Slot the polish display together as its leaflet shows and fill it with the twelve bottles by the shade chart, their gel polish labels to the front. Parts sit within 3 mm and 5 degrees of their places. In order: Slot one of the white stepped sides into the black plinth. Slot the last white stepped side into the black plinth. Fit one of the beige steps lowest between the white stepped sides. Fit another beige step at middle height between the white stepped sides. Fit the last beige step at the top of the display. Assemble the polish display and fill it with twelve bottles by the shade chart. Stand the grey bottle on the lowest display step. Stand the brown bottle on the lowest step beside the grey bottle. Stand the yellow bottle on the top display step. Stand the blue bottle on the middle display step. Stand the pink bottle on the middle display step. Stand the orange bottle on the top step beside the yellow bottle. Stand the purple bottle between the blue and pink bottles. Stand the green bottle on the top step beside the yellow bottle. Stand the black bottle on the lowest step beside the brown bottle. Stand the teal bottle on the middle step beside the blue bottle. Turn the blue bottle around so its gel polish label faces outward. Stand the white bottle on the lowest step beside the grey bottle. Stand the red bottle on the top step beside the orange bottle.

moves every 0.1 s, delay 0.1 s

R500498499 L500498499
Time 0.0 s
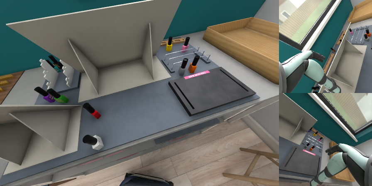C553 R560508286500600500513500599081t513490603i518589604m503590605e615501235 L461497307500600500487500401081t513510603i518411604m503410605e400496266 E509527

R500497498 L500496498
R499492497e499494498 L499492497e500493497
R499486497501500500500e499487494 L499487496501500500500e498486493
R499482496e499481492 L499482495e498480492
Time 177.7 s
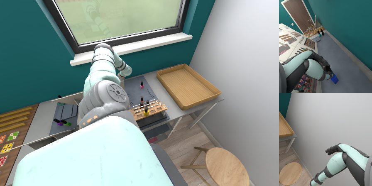C549 R627528248500600500586500551081t513490603i518589604m503590605e599508165 L437648405483594530586500550014t513475605i518448606m503449606e454551357 E560548

Lt500488497i500507498
Lt501486496i500507498m500507497
Lt501484495
hold
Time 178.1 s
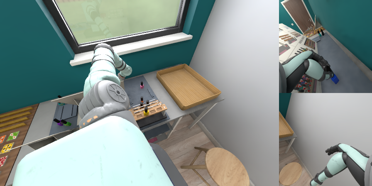C549 R627528248500600500586500551081t513490603i518589604m503590605e599508165 L437648405483594530586500550013t514475605i518450605m504450606e454551357 E560548

hold
L502488498500501500500
L507477496500502500500
L518471490500503500500
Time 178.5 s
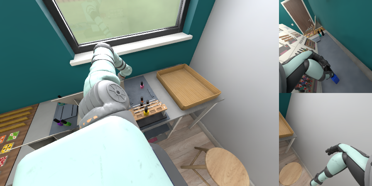C549 R627528248500600500586500551081t513490603i518589604m503590605e599508164 L438646404483594530587500550012t514474605i519450606m503450606e453550356 E560548

L529469486500505500500
L536470483500506500500
L539473481499507500500
L541476480499508500500
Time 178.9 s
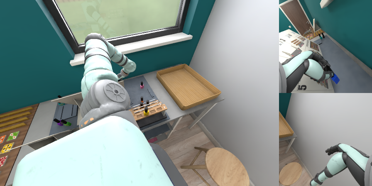C549 R627528248500600500586500551081t513490603i518589604m503590605e599508165 L449634399485594532590499543012t514474605i519450606m503450606e450539355 E560548

L542477480500508500500
L541479478499508500500
L539480474499508500500
L538482470499508500500
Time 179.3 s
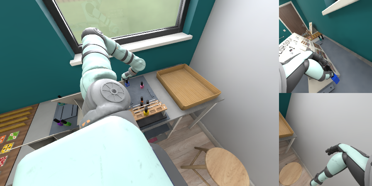C549 R627528248500600500586500551081t513490603i518589604m503590605e599508165 L468624391489594533595500532012t514474605i519450606m503450606e450535354 E560548

L536483467499508500500e512495503
L534486464499508500500
L532488461499507501500
L529490458499504501500
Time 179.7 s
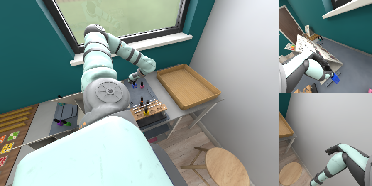C549 R627528248500600500586500551081t513490603i518589604m503590605e599508165 L486617375494594533598500518012t514474605i519450606m503450606e455533356 E560548

L527492456500503500500
L526493456
L526493455499500500500
L526495455
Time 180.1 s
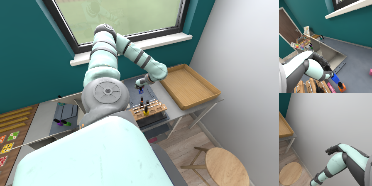C549 R627528248500600500586500551081t513490603i518589604m503590605e599508165 L496614359495594534599500514012t514474605i519450606m503450606e463534358 E560548

L526499456
L524510460
L519520467
L510525480
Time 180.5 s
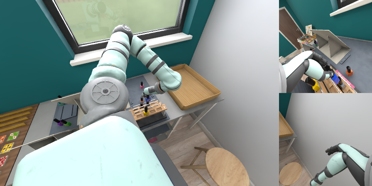C549 R627528248500600500586500551081t513490603i518589604m503590605e599508165 L509616340495594534599500514012t514474605i519450606m503450606e486539359 E560548

L502524493
L499515499
L499506499
hold
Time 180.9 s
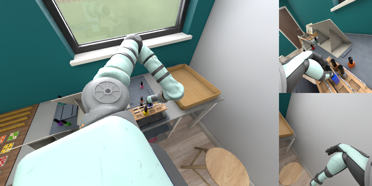C549 R627528248500600500586500551081t513490603i518589604m503590605e598508165 L510624336495594533599501514012t514474605i519450606m503450606e489545359 E560548

hold
hold
L499499499498505502500
L499500498497509503500
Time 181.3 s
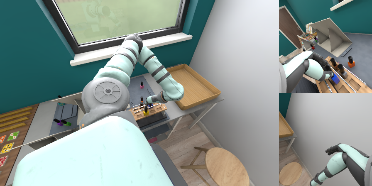C549 R627528248500600500586500551081t513490603i518589604m503590605e599508165 L511625336495594533599500514012t514474605i519450606m503450606e489545359 E560548

L499501498498506502500
hold
hold
hold
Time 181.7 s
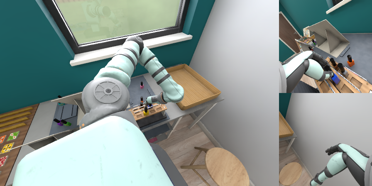C549 R627528248500600500586500551081t513490603i518589604m503590605e599508165 L510626336495595531600504506012t514474605i519450606m503450606e490546359 E560548

hold
L499499500
hold
hold
L499499499
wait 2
L499499499500499500500
L499501499
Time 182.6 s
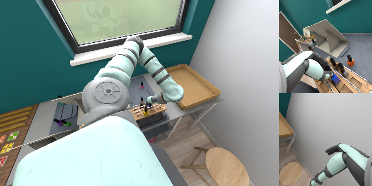C549 R627528248500600500586500551081t513490603i518589604m503590605e599508165 L510626336494595531600504507012t514474605i519450606m503450606e490546359 E560548

L499503500500499501500
L499505500
L500504499
L500502499
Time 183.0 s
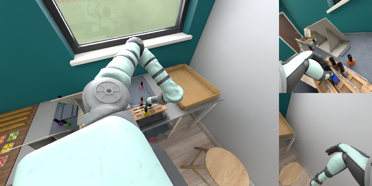C549 R627528248500600500586500551081t513490603i518589604m503590605e599508165 L510628336493595531600505507012t514474605i519450606m503450606e490548359 E560548

L499501499
hold
hold
hold
Lt498499500i499500500m500500499
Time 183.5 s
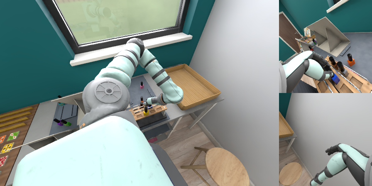C549 R627528248500600500586500551081t513490603i518589604m503590605e599508165 L510629336493595531600505507012t515474605i519450606m503450606e491548359 E560548

Lt499500500m500500499
Lt500501500i500500499m500499500
Li501500500
Lt500501500i501499500m500499500
Lt500502500i500498500m500498500
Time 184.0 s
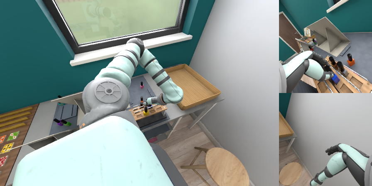C549 R627528248500600500586500551081t513490603i518589604m503590605e599508165 L510629336493595531600505507015t514476605i519448606m503448606e491548359 E560548

Lt500505500i500493500m500493500
Lt499504500i499494500m500494500
Lt499502500i499496500m500496500
L499497499
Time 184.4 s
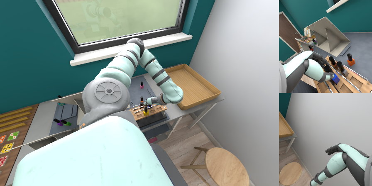C549 R627528248500600500586500551081t513490603i518589604m503590605e599508165 L510629336493595531600505507024t514479605i519443606m503443606e491548358 E560548

L499488501500497500500t499502500i500498500m500497500
L499480505499492500500
L497483515498481499500i500498500
L495491526498472499500
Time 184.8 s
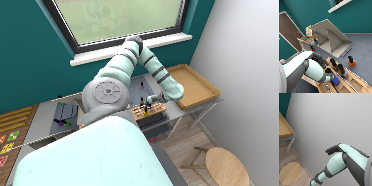C549 R627528248500600500586500551081t513490603i518589604m503590605e598508165 L510625337492595529599505513028t513481605i518440606m503440606e488545359 E560548

L494498529498468499500
L495501527498468498500
L496502525498468498500
L496502523498468498500
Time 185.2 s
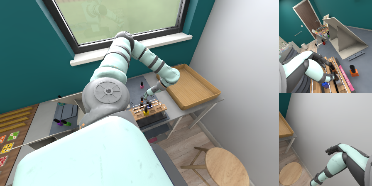C549 R627528248500600500586500551081t513490603i518589604m503590605e599508165 L508623350481597518579504561030t513482605i518440606m503439606e477542360 E560548

L495503522499468498500
L495503521500468497500
L495503521500467497500
L495503520500468497500e488500499
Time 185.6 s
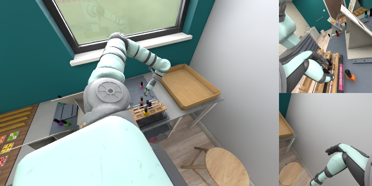C549 R627528248500600500586500551081t513490603i518589604m503590605e599508165 L506625358478597507545504589030t513482605i518440606m503439606e472543360 E560548

L495503519500468496500e486505499
L496503519501468496500e475519498
L495502519501468497500e468529496
L493502519501468497500e471525495
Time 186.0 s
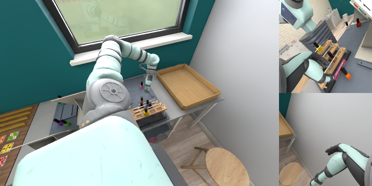C549 R627528248500600500586500551081t513490603i518589604m503590605e598507165 L504627368483598496491503600030t513482605i518440606m503439606e460549358 E560548

L493502519502468497500e475516494
L495503518503467497500e477511494
L496503518503467497500e478506493
L496503517503468498500e481503494
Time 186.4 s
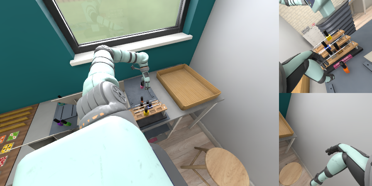C549 R627528248500600500586500551081t513490603i518589604m503590605e599508164 L502629377490599491444502583030t513482605i518440606m503439606e450554355 E560548

L496503517503468498500e482500494
L495503518503468498500e483499494
L495503519503468498500e483499493
L496503519504467499500e483501493
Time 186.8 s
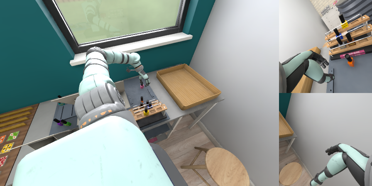C549 R627528248500600500586500551081t513490603i518589604m503590605e599508165 L500631386497600491411501546030t513482605i518440606m503439606e442554352 E560548

L496504519504467500500e483503492
L495505520504468499500e484506492
L495506522504468500500e488506493
L496507523504468500500e493505496
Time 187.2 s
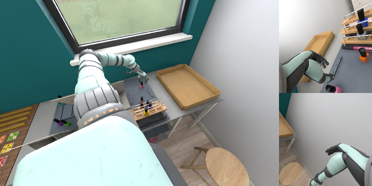C549 R627528248500600500586500551081t513490603i518589604m503590605e599508165 L499634395500600495400500504030t513482605i518440606m503439606e437555350 E560548

L497508521504471500500e498504499
L498511517503476501500e504501502
L499506510502485501500
L500501503501494500500
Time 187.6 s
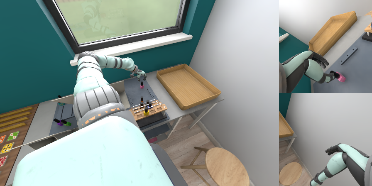C549 R627528248500600500586500551081t513490603i518589604m503590605e599508165 L497638406500600499409499458030t513482605i518440606m503439606e436556349 E560548

L500499499
hold
hold
hold
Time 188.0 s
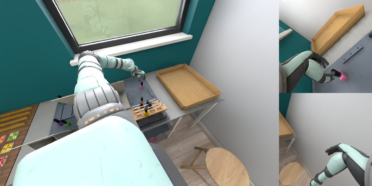C549 R627528248500600500586500551081t513490603i518589604m503590605e599508165 L496639406500600500410500456030t513482605i518440606m503439606e436556349 E560548

hold
hold
L500498498
L501498497
hold
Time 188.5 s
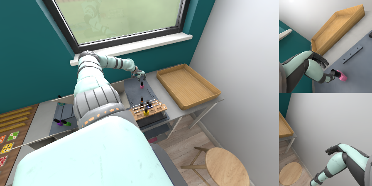C549 R627528248500600500586500551081t513490603i518589604m503590605e599508165 L497639406500600500410500456030t513482605i518440606m503439606e436556349 E560548

hold
L499498499
hold
L499503499
L499512499500499500500
L499516500
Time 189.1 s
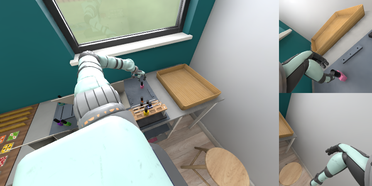C549 R627528248500600500586500551081t513490603i518589604m503590605e599508165 L497640406500600500410500456030t513482605i518440606m503439606e436557350 E560548

L499514500
L499510499
L500505498
hold
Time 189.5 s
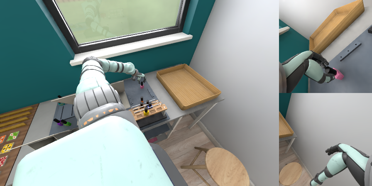C549 R627528248500600500586500551081t513490603i518589604m503590605e599508165 L496647406500600499411500455030t513482605i518440606m503439606e437563349 E560548

L499498499
L499498499
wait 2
Lt501491500i500510500m500511500
hold
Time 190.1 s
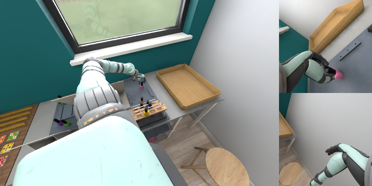C549 R627528248500600500586500551081t513490603i518589604m503590605e599508165 L496647406500600500411500455030t513482605i518440606m503439606e438564349 E560548

hold
hold
Lt500495499i499505499m500503499
Lt500493498i499506498m501504498
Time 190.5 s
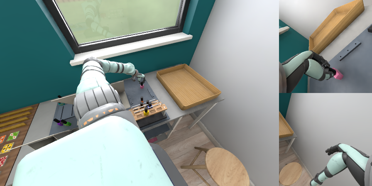C549 R627528248500600500586500551081t513490603i518589604m503590605e599508165 L496647406500600500411500455015t514475605i518448606m503449606e438564349 E560548

Lt500491497i499508497m501505497
Lt500489496i499508496
Lt500487495i500508496m500505497
Lt500485495
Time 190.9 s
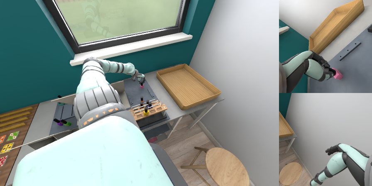C549 R627528248500600500586500551081t513490603i518589604m503590605e599508165 L496647406500600500411500455013t514475605i517450605m504450605e438564349 E560548

hold
hold
L501488498
L503476497
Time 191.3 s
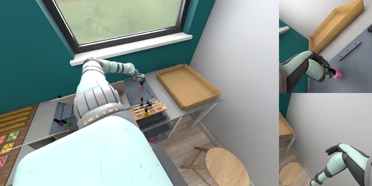C549 R627528248500600500586500551081t513490603i518589604m503590605e599508165 L496647406500600499411500455012t513475604i518450604m504450605e437562349 E560548

L509465494
L515458491
L518455490
L520455489
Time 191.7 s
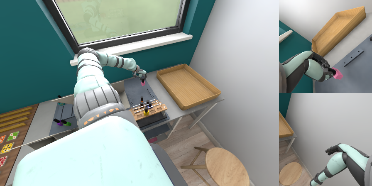C549 R627528248500600500586500551081t513490603i518589604m503590605e599508165 L501632404500600500411500455012t513475604i518450604m504450605e438546350 E560548

L522455488
L522455488
L522455488
L522456488
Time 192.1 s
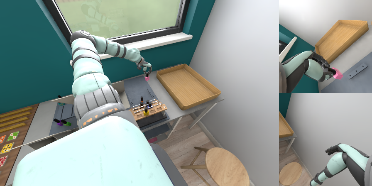C549 R627528248500600500586500551081t513490603i518589604m503590605e599508165 L511612399500600500411500455012t513474604i518450604m504450605e441531349 E560548

L522456488
L521456488
L521456488
L521457488
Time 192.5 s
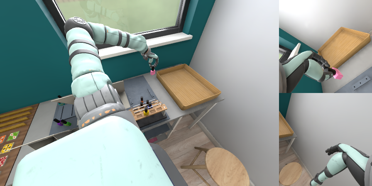C549 R627528248500600500586500551081t513490603i518589604m503590605e599508165 L521594395500600500411500455012t513474604i518450604m504450605e442524347 E560548

L517463490
L513472493
L507484495
hold
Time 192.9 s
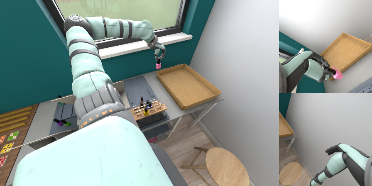C549 R627528248500600500586500551081t513490603i518589604m503590605e599508165 L528581392500600500411500455012t513474604i518450604m504450605e443526348 E560548

hold
hold
hold
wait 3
B498500501
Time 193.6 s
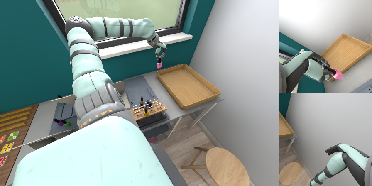C549 R627528248500600500586500551081t513490603i518589604m503590605e599508165 L528580391500600499411500455012t513474604i518450604m504450605e443526348 E560548

L498498498 B490502502
B480504504
B470505507
B460507510
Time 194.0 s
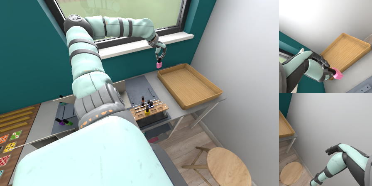C549 R626529247500600500586501551081t513490603i518589604m503590605e596507163 L527580391499600499411499455012t513474604i518450604m504450605e440524346 E560548

B451508512
B445509513
B440510514
B437511514
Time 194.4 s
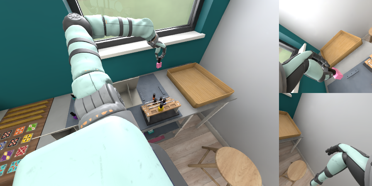C549 R627528247500600500586500551081t513490603i518589604m503590605e596507164 L528580391500600500411500455012t513474604i518450604m504450605e438524346 E560548

B436511515
B436511515
B438510515
L500498498 B442509514
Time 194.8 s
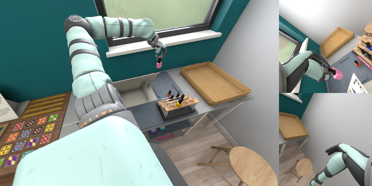C549 R627528248500600500586500551081t513490603i518589604m503590605e596508164 L528580391500600499411500455012t513474604i518450604m504450605e439525346 E560548

B447509512
B455508510
B464506508
B473505506
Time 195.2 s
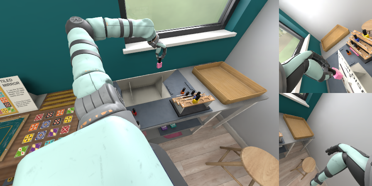C549 R628528248500600500586499551081t513490603i518589604m503590605e601508165 L529579392500600500411500455012t513474604i518450604m504450605e444526349 E560548

B483503504
hold
hold
hold
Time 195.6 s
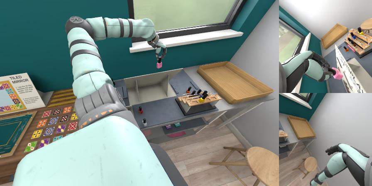C549 R628528248501600500586499551081t513490603i518589604m503590605e600508165 L529580391500600500411500455012t513474604i518450604m504450605e444526349 E560548

hold
hold
hold
hold
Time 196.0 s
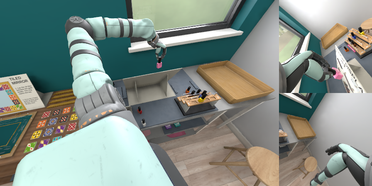C549 R627528248500600500586500551081t513490603i518589604m503590605e598507164 L528580391500600499411499455012t513474604i518450604m504450605e442526348 E560548

hold
hold
hold
L500487498
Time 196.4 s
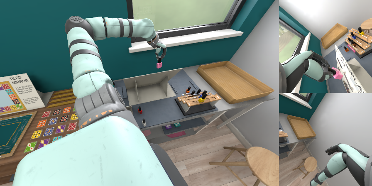C549 R627528248500600500586500551081t513490603i518589604m503590605e599508165 L528580391500600499411500455012t513474604i518450604m504450605e443526348 E560548

L502477495500501500500
L513477487500503500500
L526484479500503500500
L534500475501504501500
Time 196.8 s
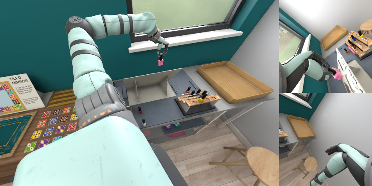C549 R627528248500600500586500551081t513490603i518589604m503590605e599508165 L531573389500600499410500457012t513474604i518450604m504450605e443528349 E560548

L537515473501505501500
L537522473501505500500
L536523473501505500500
L535523472500506500500
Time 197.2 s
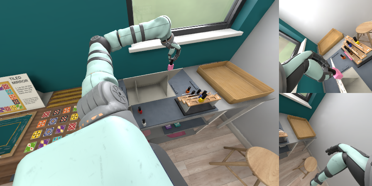C549 R627528248500600500586500551081t513490603i518589604m503590605e599507165 L547578378498600500407499463012t513474604i518450604m504450605e454545357 E560548

L534524473500506500500
L534525473501506500500
L534525474501506500500
L534526475501506500500
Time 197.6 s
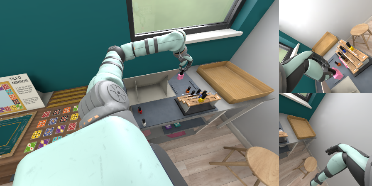C549 R627528248500600500586500551081t513490603i518589604m503590605e599507165 L563590367497600501404498472012t512474604i518450604m504450605e469558359 E560548

L533527475501506500500
L531530476500505500500
L528533478500504500500
L521539483501504500500
